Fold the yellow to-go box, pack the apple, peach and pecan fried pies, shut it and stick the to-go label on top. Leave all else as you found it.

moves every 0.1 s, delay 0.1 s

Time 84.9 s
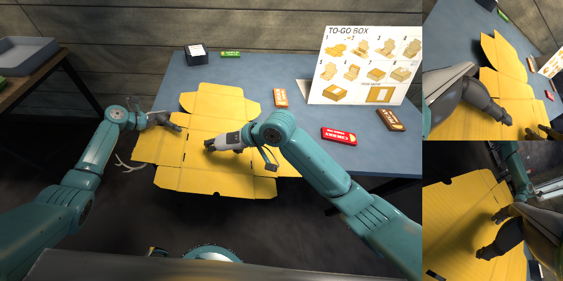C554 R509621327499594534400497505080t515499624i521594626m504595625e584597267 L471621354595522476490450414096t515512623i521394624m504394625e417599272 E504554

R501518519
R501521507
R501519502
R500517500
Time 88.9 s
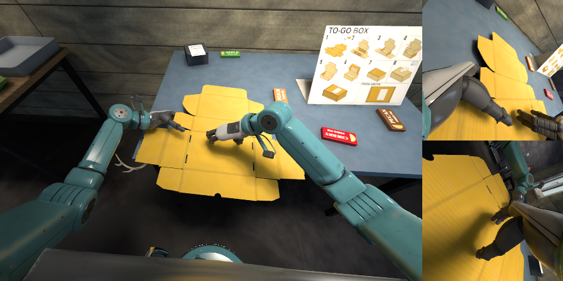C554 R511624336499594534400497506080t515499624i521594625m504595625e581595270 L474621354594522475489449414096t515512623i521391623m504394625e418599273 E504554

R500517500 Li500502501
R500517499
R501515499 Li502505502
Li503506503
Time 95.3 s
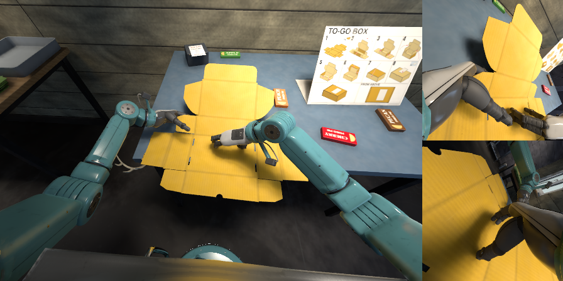C554 R515628335501593536400497510081t514498624i521594625m504595625e585597266 L480621354593522471486448416096t515512623i521402626m503394626e421598276 E504554

Rt507506501 L513498494503500495500
L507494490507500490500m498496499
L503490485510501488500m500498499
Ri501501500 L502488483511502489500m502502501
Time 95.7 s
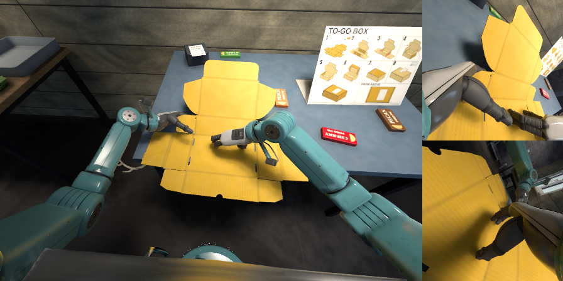C554 R515628335501593536400497509082t515498624i522594625m504595625e585597266 L482620352595520475486455412096t515512623i520400626m501390625e422602270 E504554

L501486482509504492500m503503501
Rt507507501 L501484481506506497500m502503501
L500484481504506500500i502507501m501502500
L499487481503504500500i502506501
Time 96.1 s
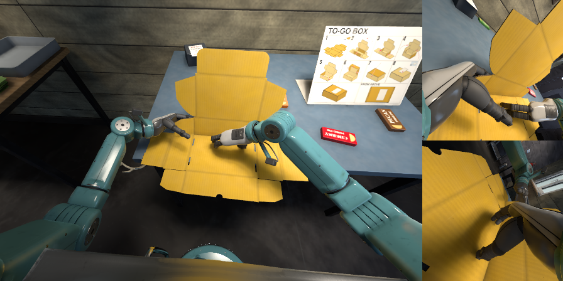C554 R515628335501593536400497509081t515499624i522595625m504595625e584597266 L481615345596513474479468408096t515512623i520403627m504392625e420605263 E504554

L498492486502502500500i501504501
L499497493
Ri500499501 L500503506500501501500
L501509518499501502500i500505501
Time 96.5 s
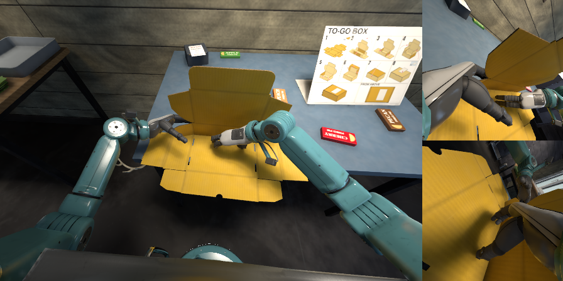C554 R515628335501593536400498509081t515499624i522595625m504595625e584597266 L480611339595515471477470407096t515512623i522401626m504393625e418606259 E504554

L499514523499500505500i499503500
L494516522500500510500i498501499
L481517520501501515500i498500500
Rt508507501 L468517520501504517500i498502501
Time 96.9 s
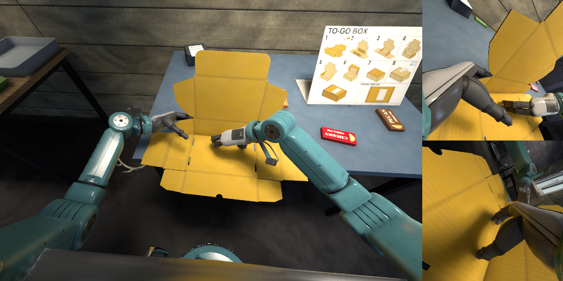C554 R515628335501593536400497509081t515499624i521595626m504595625e584597266 L480616346593522470478468408096t515512623i522404626m504393625e419603267 E504554

Ri501499500 L472512515501504513500i499503501
L487505507i500501500
Ri501499499 Li500496498
Li501492498
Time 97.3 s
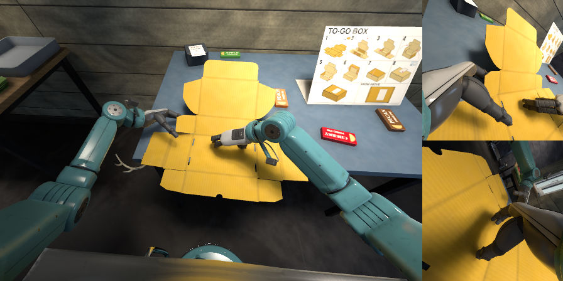C554 R515628335501593536400497509081t515499624i521595626m504595625e585597266 L470621351586538467480466408096t515512623i520406627m504393625e415598273 E504554

L500501502i501491498
hold
Ri500498501 L500501502i500496499
L493504505500500501500
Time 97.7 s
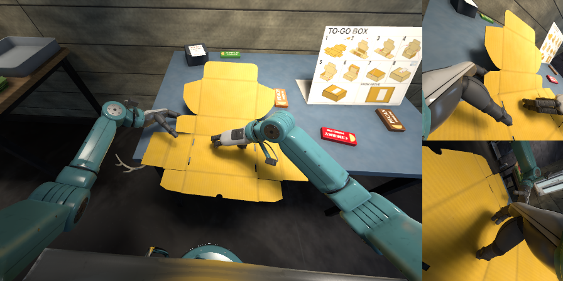C554 R515628335501593536400498509081t515499624i521595625m504595625e584597266 L469621351586538467480466408096t515512623i521396625m504393625e415598273 E504554

Ri500497501 L484507508500501503500
Rt509508501 L484503504500501503500
L490494495
L497486488
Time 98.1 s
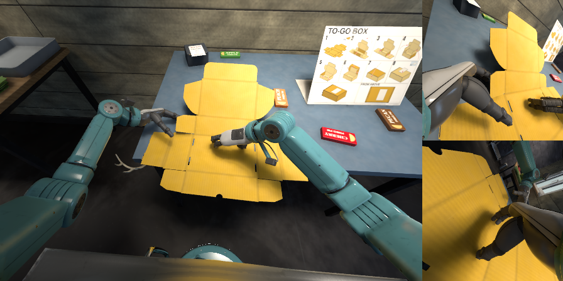C554 R515628335501593536400498509081t515499624i521595625m504595625e584597266 L465622353585541466480466408096t515512623i521394624m504393625e413596275 E504554

L503482485
Ri501497501 L509482484
L515484483
L520488483
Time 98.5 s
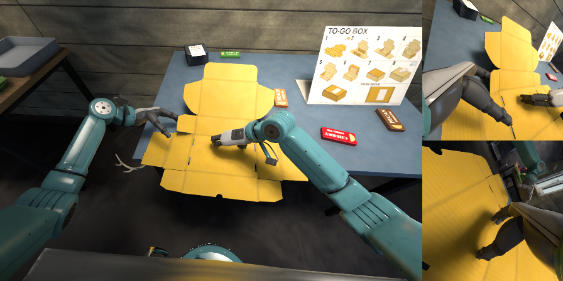C554 R515628335501593536400498509081t515499624i521595625m504595625e584597266 L465615346585541467481466408096t515512623i521393624m504393625e409598269 E504554

L524493484
L528499487500498500500i501502501
Rt509509501 L531504491500495500500
Ri500497500 L531509494500493499500
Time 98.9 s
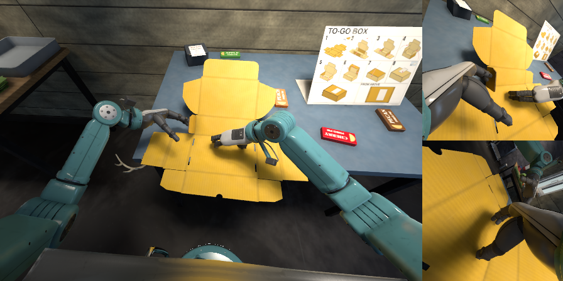C554 R515628335501593536400497509081t515499624i521595626m504595625e584597266 L475611340585542468482466408096t515512623i521393624m504393625e410601265 E504554

L528514497499493500500
Ri500496500 L523514499499493500500
L518513501500494500500
L512510502500496500500
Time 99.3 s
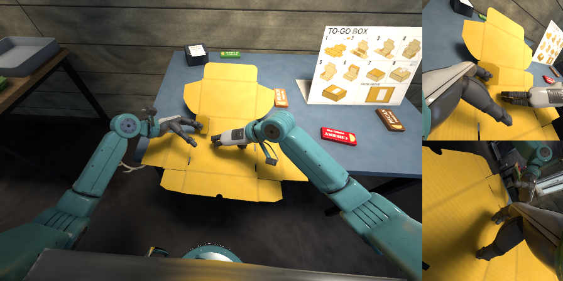C554 R515628335501593536400498509081t515499624i521595625m504595625e584597266 L487616338588541477492466406096t515512623i522395624m504394625e416605260 E504554

L507508503500497500500i500499500
L502504503500499500500
Rt510509501 L499500502
Ri501495501 L490491502
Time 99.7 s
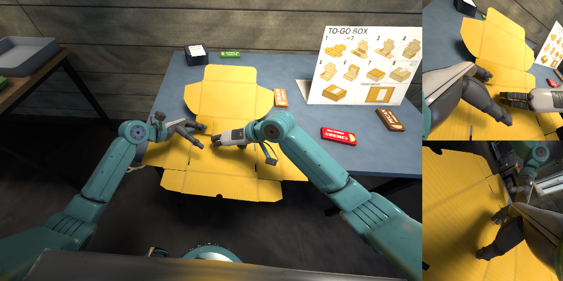C554 R515628335501593536400498509081t515499624i521595625m504595625e584597266 L490618338589541481496466406096t515512623i522395625m504394625e419607259 E504554

L480481504
Rt510510501 L475481509
L477486515
L479491518
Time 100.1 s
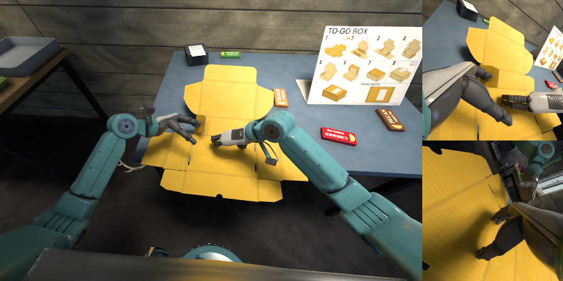C554 R515628335501593536400498509081t515499624i521595625m504595625e584597266 L483612340589541481496466406096t515512623i522395625m504394625e414605260 E504554

Ri500495501 L479491517
L475494500501500499500
L470498479502499497500
L467502464505498495500
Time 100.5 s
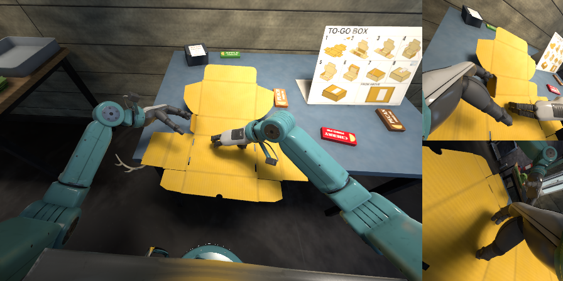C554 R515628335501593536400497509081t515499624i521595625m504595625e584597266 L473608344589541481495467406096t515512623i522396625m504394625e410602263 E504554

Ri500494501 L468504458507498493500
L473507454508498492500
L479511451508498492500
Rt510511501 L484513448508498492500
